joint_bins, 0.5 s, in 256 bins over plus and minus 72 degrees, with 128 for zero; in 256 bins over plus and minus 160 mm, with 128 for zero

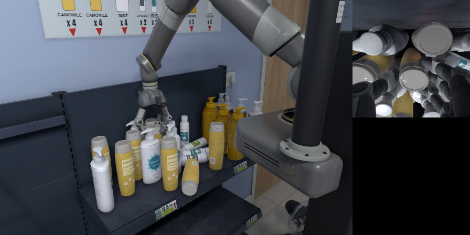R joints -42 42 -20 96 5 52 79, 576 263 206, 1 -1 -100, 19 -98 1, 51, tips 0 -33 175, 30 24 176, 0 42 178, -30 24 176. Torso joints 891. Base. Camera -368 568 601, 86 -38 -33, -41 -91 -3

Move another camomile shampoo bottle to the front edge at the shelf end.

127 125 127 128 126 132 128 61 128 128 128 128 128 128 128 128 128 128 128 128 128 128 128 128
